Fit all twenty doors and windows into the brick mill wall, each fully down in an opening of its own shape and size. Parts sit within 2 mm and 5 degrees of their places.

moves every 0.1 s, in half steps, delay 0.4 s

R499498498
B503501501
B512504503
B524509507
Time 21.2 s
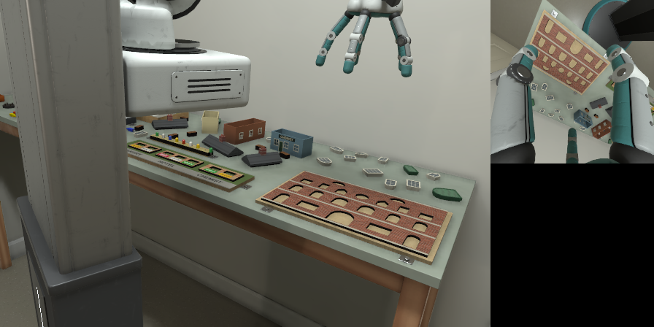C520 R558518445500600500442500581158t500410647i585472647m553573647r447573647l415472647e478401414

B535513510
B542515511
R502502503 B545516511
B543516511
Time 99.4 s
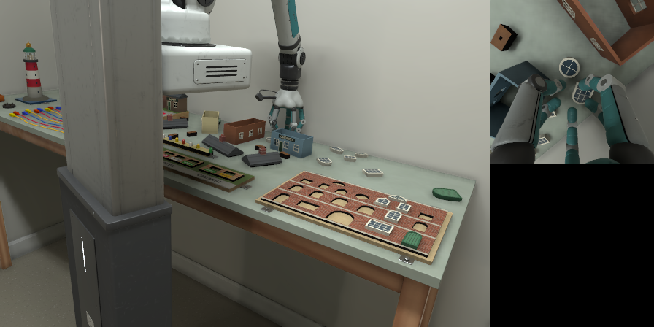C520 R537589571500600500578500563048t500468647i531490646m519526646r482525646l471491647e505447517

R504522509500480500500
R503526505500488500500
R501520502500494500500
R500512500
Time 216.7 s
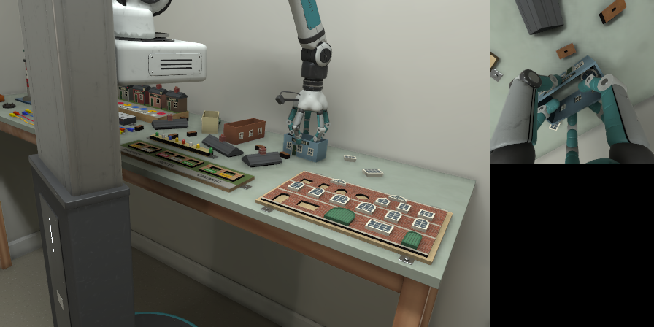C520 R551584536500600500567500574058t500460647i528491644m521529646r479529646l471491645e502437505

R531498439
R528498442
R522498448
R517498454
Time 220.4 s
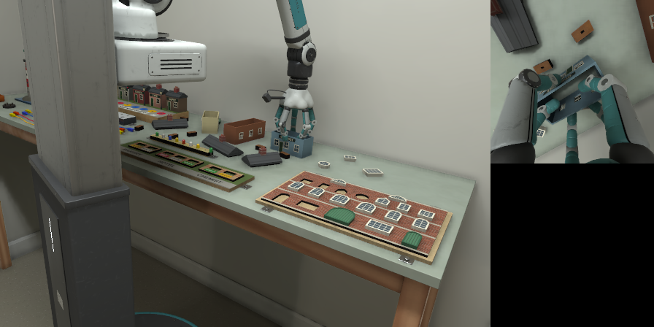C520 R541585547500600500567500574061t500458647i528491644m521530646r478530646l471491645e497437512

Rt500500499i509497502r498503500
Rt500502500r499502500l496498501
hold
Ri502499500l498499500
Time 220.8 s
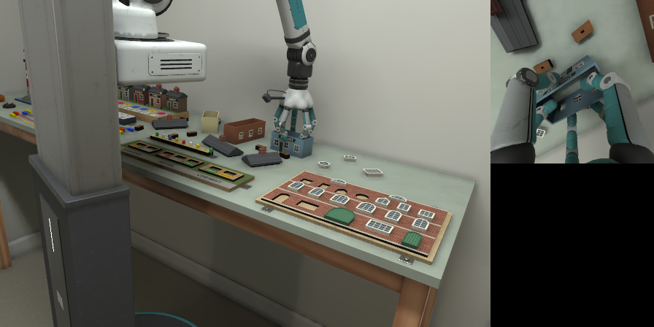C520 R541585547500600500567500574069t500455647i534489645m525533647r475533646l465489645e497437512

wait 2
R499490498
R499482498
R501474497
R499472496
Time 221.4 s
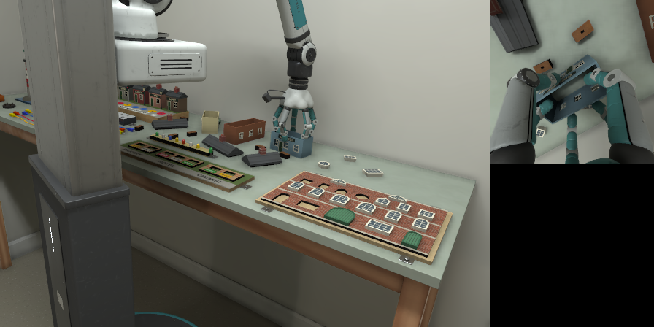C520 R541585547500600500567500574072t500456647i541487646m526535647r474535646l459486646e497437512

R499480496
R499492498
hold
hold
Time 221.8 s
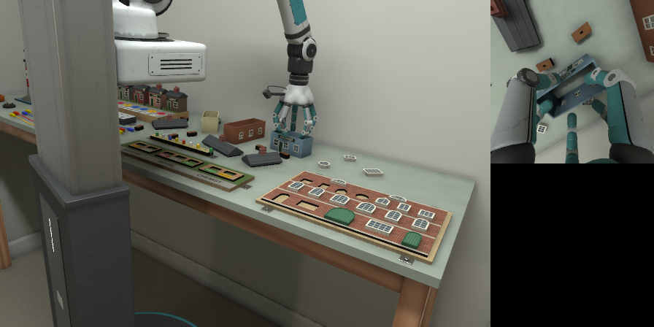C520 R541582547500600500567500574072t500456647i542487646m526535647r474535646l458486646e496435511

R503494491t500502500i499500500m499499500r501499500l501501500
R509490482500498500500t500506500i496501500m497496500r503496500l505502500
R523490460500496500500t500509500i492502500m495493500r505493500l508503500
R537492438500494500500t500510500i490503500m493492500r506492500l510503500
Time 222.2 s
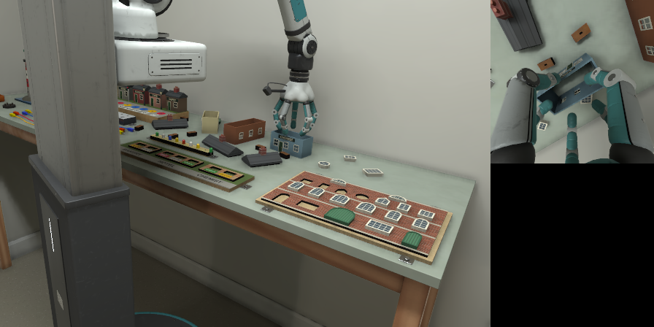C520 R541580547500600500567500574072t500456647i542487646m526535647r474535646l458486646e495433510

R549496420500494500500t500506500i490504500m493492500r506492500l510503500
R554502409500492500500t500505500i496502500m497496500r503496500l505501500
R552518410500492500500i496501500m498497500r503497500l504501500
R547534421500494500500t500504499i496501499m498496499r503497499l504501499
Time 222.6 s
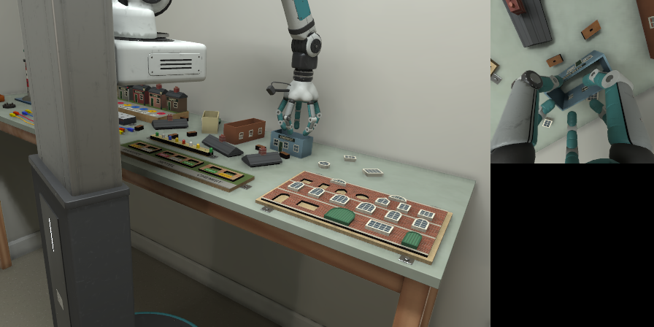C520 R544579541500600500565500576059t500464647i537488646m523531647r477531647l464488646e496432508

R539548437500494500500t500501500i499500500m499499500r501499500l501500500
R527552452i499500500
R517538471499498498500
R505520487
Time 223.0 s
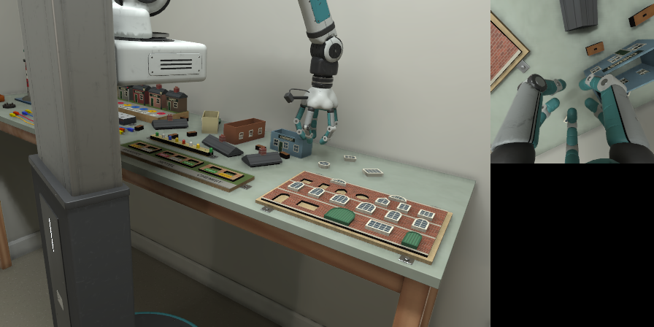C520 R555581523500600501561500579045t500470647i529490646m518525647r482525647l471490646e503433498

R501506494
R499500498
Rl500501500
hold
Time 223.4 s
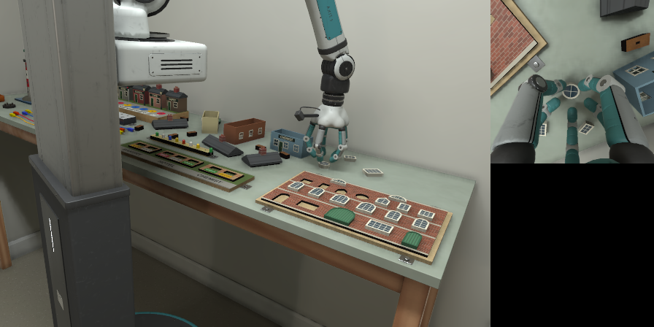C520 R561590515499600500559500581043t500471647i528491646m517524647r483524646l472490646e511441494

R499500498
R499506498
R499514498
R499516498
R499516498t500502500m499499500r501499500l501500500
R499510498t500506500i496501500m497496500r503496500l504501500
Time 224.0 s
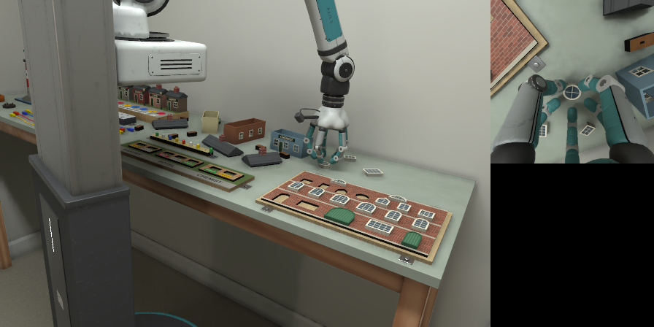C520 R561591514500600500559500581043t500471647i528491646m517524647r483524646l472491646e511442494

R497504499l504501500
Rt500506500i496502500m497496500r503496500l504501500
R499500498t500506500i496502500m497496500r503496500l504501500
Rt500501500i496502500m500499500r503496500l504501500
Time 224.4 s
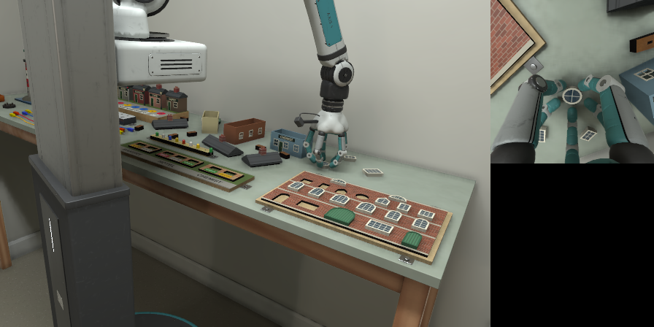C520 R561594514500600500559500581043t500471647i528491646m517524647r483524646l472491646e513444495

Ri496501500r500500499l505501500
R499498498t500503499i499500500m498498499r501498499l501500500
R499492498500498500500t500507497i496501497m495494497r504495497l504501497
R500482493500496500500l504501497
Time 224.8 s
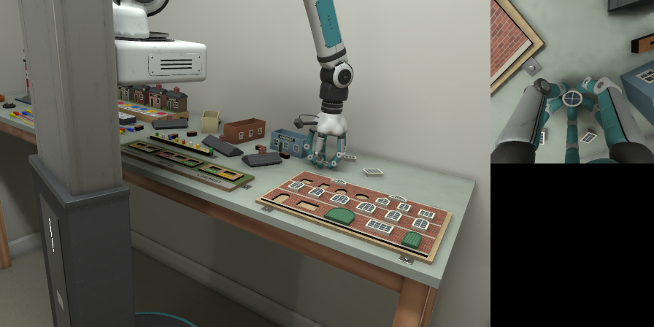C520 R561595514500600500559500581032t500477647i523492646m514520647r486520647l476493646e513445495

R503470476500492500500t500506498r504494498
R508462455500484500500i496501499m497494498
R513466430500474500500
R519474411500466500500
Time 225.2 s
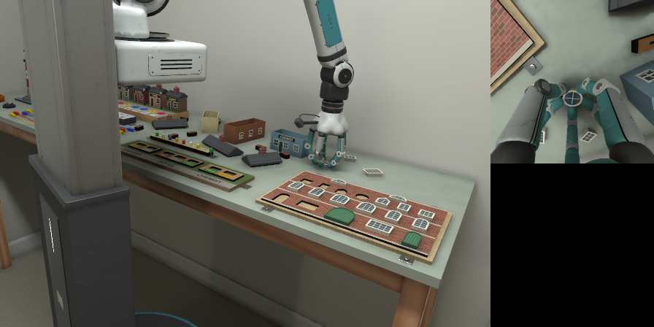C520 R561594514500600500558500581031t500478647i522493646m514520647r486520647l478493646e513444495

R519482401500462500500
R520486399500462500500
R519492397500460500500
R520496396500460500500
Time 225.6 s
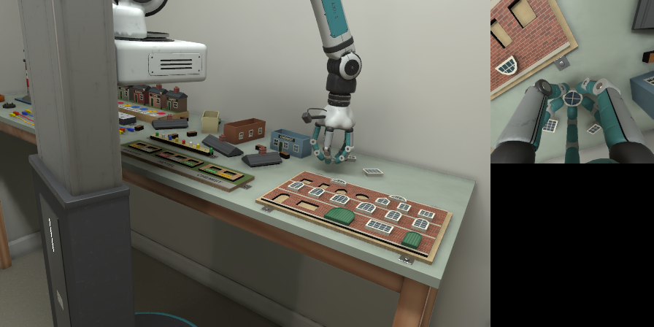C520 R563588503500600500546500589030t500478648i522493646m514519647r486519647l478493646e511439489

R521502398499460498500
R520506403499462498500i496502498m496495497r504495497
R515514416497468499500
R512518433497474499500
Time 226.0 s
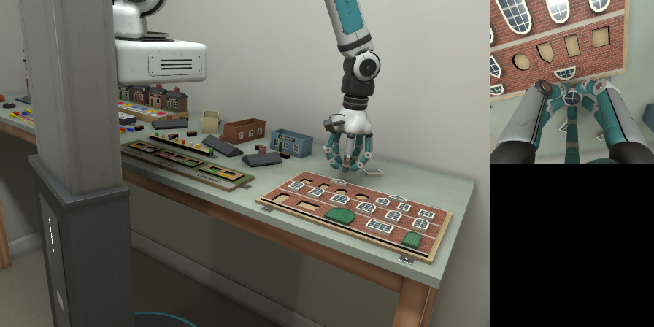C520 R567586484500600501522499598030t500478648i522493647m514519647r486519647l478493646e513437476

R506514459500484500500
R502510482500492500500
hold
R497500499
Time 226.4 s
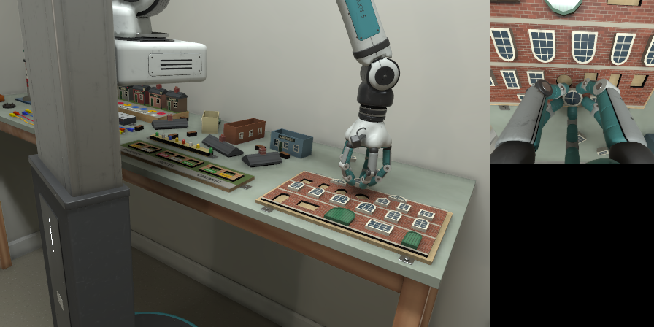C520 R572588462500600500492500600030t500478648i522493646m514519647r486519647l478493646e515440465

Rl503502499
hold
hold
hold
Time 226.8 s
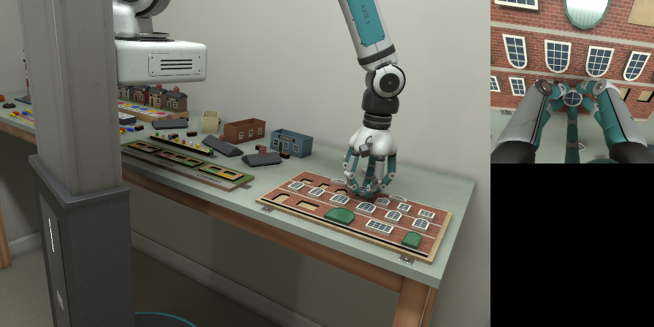C520 R573590458500600500487500599030t500478648i522493646m514520647r486519647l478493646e517443461

hold
R497498502
hold
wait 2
R499502498
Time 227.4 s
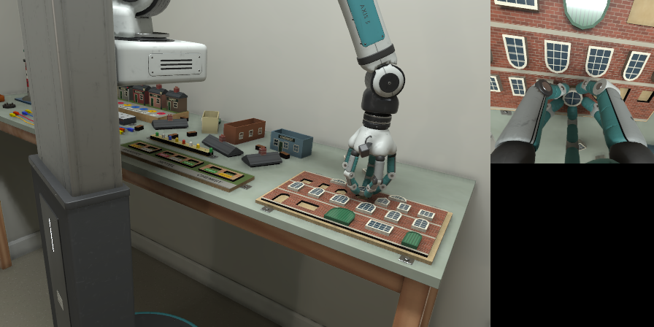C520 R573590458500600500487500599030t500478648i522493646m514520647r486519647l478493646e517442461

R498506497t500504498i497501499m497496498r503496498l503501499
R496508498500502500500t500501499i499500499m499499499r501499499l501500499
R497506499t500499500i501500500m500501500r500501500l499500500
R498506501
Rt500499500i501500500m501501500r499501500l499500500
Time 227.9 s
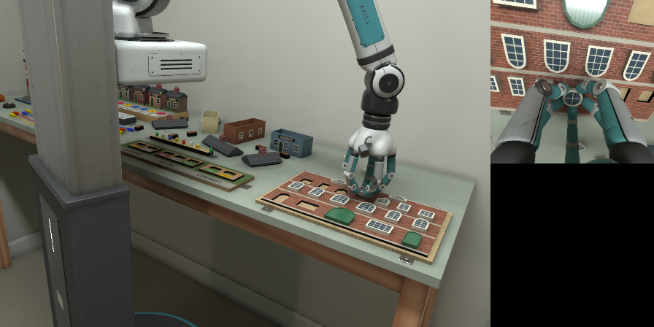C520 R573591458500600500487500599030t500478648i522493646m514520647r486519647l478493646e517443461

R499500498t500499500l499500500
Rt500497500i503499500m502502500r498502500l497499500
Rt500493500i505498500m503504500r497504500l495498500
Rt500493499i504499500m502502499l496498500
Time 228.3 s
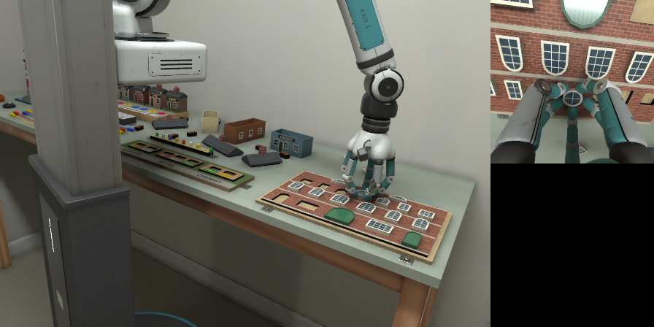C520 R573592458500600500488500599033t500477648i523493646m515521647r486521647l477493647e518444461

R498498501t500494499i501499500r499501499l499499500
Rt500499499m500499499
Rt500502500m499499500r501499500
R498492501
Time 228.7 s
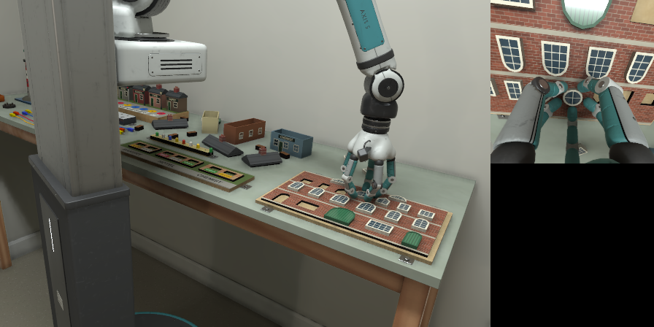C520 R573593457500600500488500599038t500474647i526492646m516523647r484523647l474492646e518444461

R498484508500502500500t500498500i503499500m502502500r498502500l497499500
R502474528500510500500r498502500
R505470550500518500500t500498500
R509474576500528500500
R513480596500534500500m500501500
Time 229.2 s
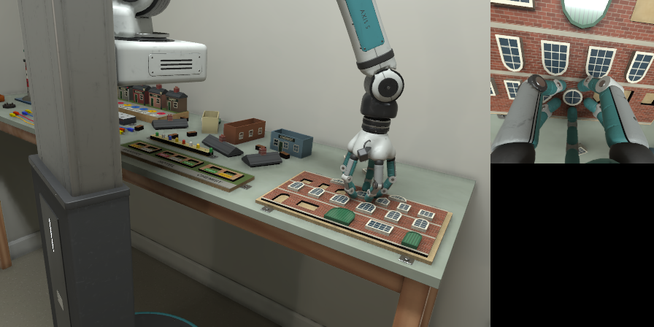C520 R573592458500600500488500599041t500471647i527491646m517523646r483523647l473491646e518444461

R514486605500538500500
R513488606500538500500
R513494606502538499500
R515498606502538499500
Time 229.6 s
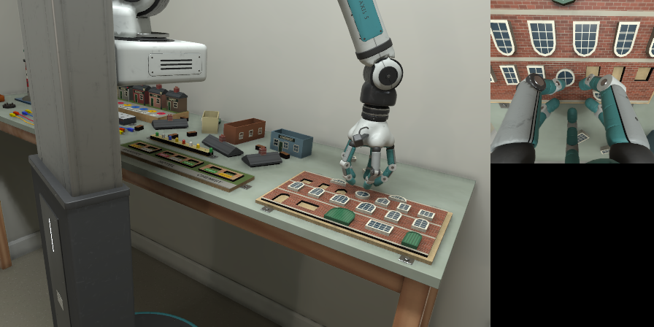C520 R575587468500600500501500600047t500468647i530490646m519525646r482525647l470490646e516441467

R515502606500540500500
R515506606500540500500
R515510606502538499500
R515512602502538499500
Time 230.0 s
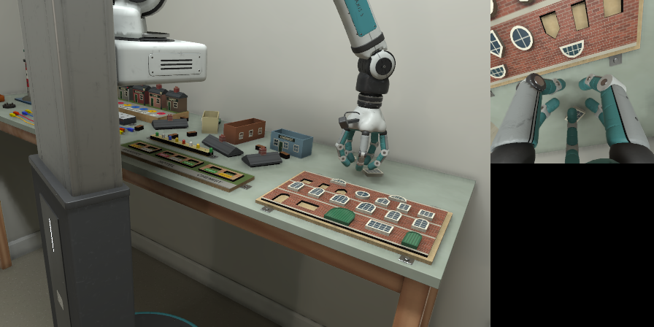C520 R578585491500600500528500596047t500469647i530490646m519526646r481525647l470490646e516442480

R513516593502534499500
R512518577502528499500
R507514549502520499500
R502508523502510499500
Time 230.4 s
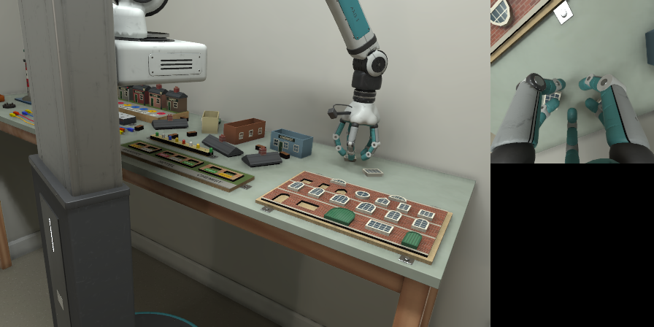C520 R582586514500600499555501584047t500469647i530490646m519526646r481525647l470490646e516449492

R500502507
hold
hold
hold
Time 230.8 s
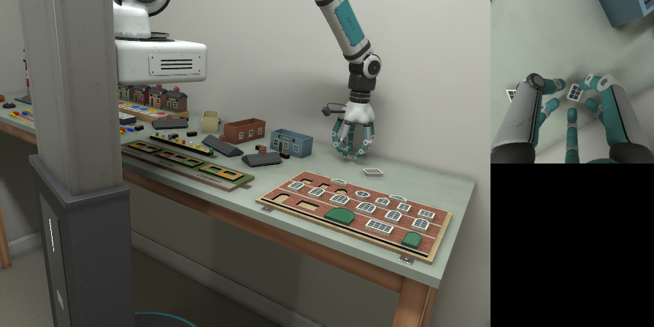C520 R584590531500600499571500570047t500469647i530490646m519526646r481525647l470490646e517457500

hold
hold
R499498496
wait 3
R499508498
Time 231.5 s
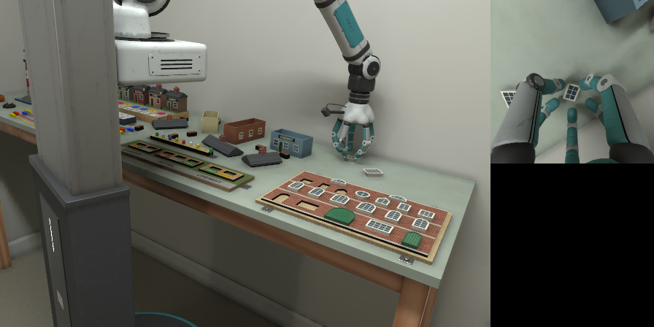C520 R584591532500600500572500569047t500469647i530490646m519526646r481525647l470490646e517458501

R499516498500502500500
R499518498
R500512500500500500500t500502500i499501500m499499500r501498500l501500500
R499508498t500505500i496502500m497496500r503496500l504501500
R499506498r503496500
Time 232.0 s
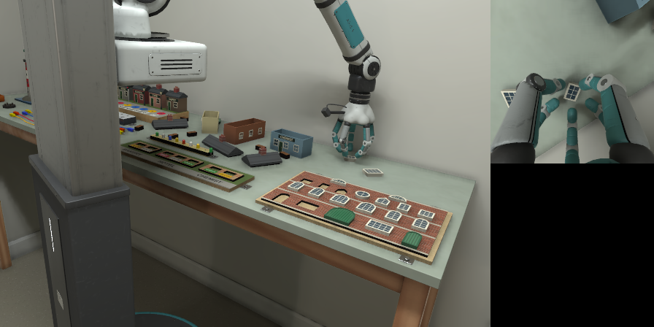C520 R585591531500600500572500569047t500469647i530490646m519526646r481525647l470490646e517458501

Rt500505500i495501500m497496500r503496500l505502500
Rt500505500i495501500m497496500r503496500l505502500
Rt500505500i495501500m497496500r504495500l505502500
Rt500505500i501500500m497496500r501500499l505502500
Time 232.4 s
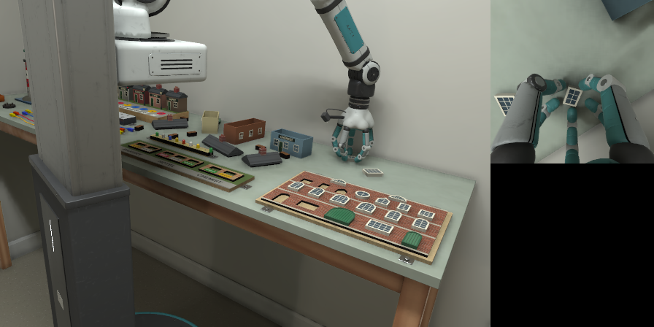C520 R585595531500600500572500569043t500471647i529491646m518524646r482524647l471491647e518461501

Rt500499500i501500499m497496500l505501500
Rm497496500l505502500
Rt500498500m497496500l501500500
Rt500504498i495502498m498497498r502496498l504501497
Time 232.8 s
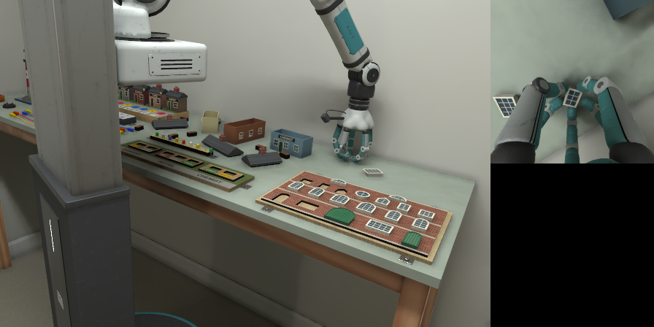C520 R585595531500600500572500569033t500476647i525492647m514520647r485521648l477493647e518461501

Rt500506498i494502498m497497497r503495498l505502497
hold
R499494498t500503499
R498488497m498496498
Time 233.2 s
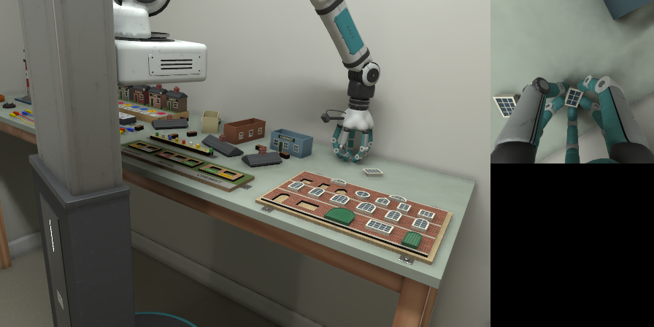C520 R585595531500600500572500569031t500476647i527491647m512517647r485521647l480493648e518461501

R493478490500496500500r503496498
R488470479500490500500i495502498
R479466463500480500500
R470472446500472500500
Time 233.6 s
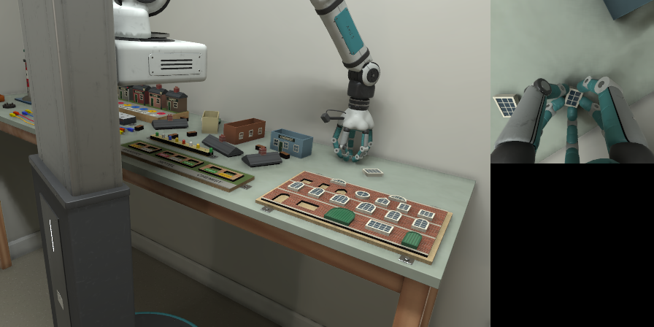C520 R585595531500600500572500569028t500479646i525492646m512517646r485520646l481493646e518461501

R466478434500466500500
R464482430500464500500
R463484429498464501500
R460488428498462501500
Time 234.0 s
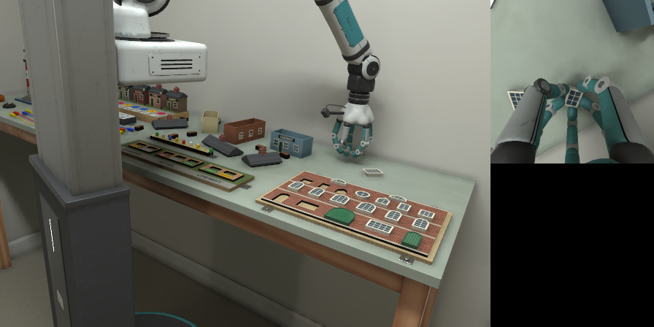C520 R582590527500600500567500575028t500479646i525492646m512516646r486520646l481493646e516454499

R460490428500462500500
R463494429500462500500
R463496429498462501500
R463498429498462501500
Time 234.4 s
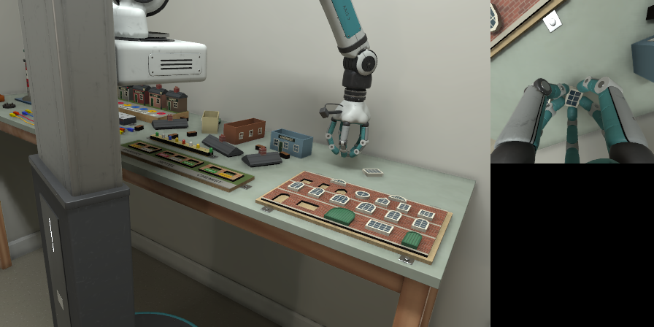C520 R575586513500600500545500589028t500479646i525492646m512516646r486520646l481493646e514444492

R461500430500464500500m497497498r504496498l504503498
R461504430500464500500
R461506430500462500500
R464508430498462501500
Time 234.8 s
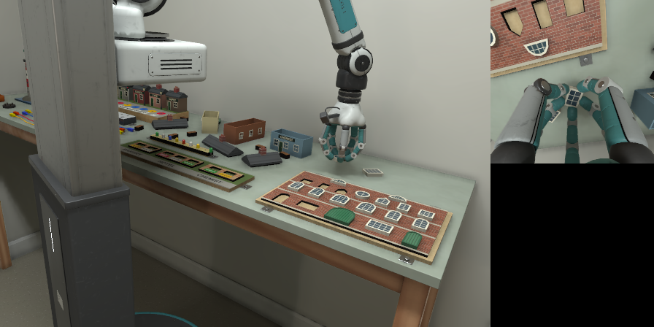C520 R567585498500600500518500598028t500479646i525492646m512516646r486520646l481493646e511437484

R467512438498468501500
R473516451500474500500
R479514466500482500500
R489510481
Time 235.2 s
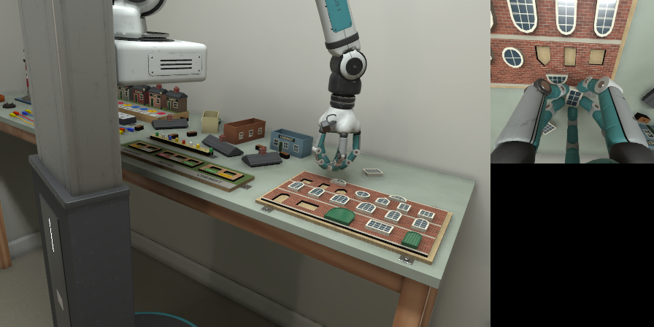C520 R559586483500600500490500600028t500479646i525492646m512517646r486520646l480494646e510434476

R495506493498496501500
hold
Ri495503498r504496498l504501498
hold
